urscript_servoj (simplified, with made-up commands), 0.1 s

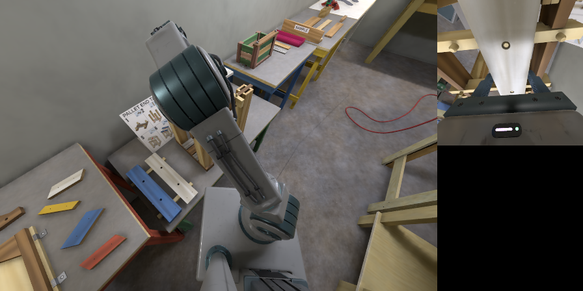R joints -67 34 -46 82 2 64 69, 567 271 410, 31 -26 -91, 67 74 1, 76. Torso joints 482. Base. Camera -9 154 818, 53 3 -85, 5 -100 0
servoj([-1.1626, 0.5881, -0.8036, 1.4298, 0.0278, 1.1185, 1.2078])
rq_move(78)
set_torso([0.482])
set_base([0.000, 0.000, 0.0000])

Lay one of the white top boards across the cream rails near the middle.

servoj([-1.1504, 0.5947, -0.7957, 1.4246, 0.0365, 1.1283, 1.1971])
rq_move(34)
set_base([0.000, 0.000, -0.0002])
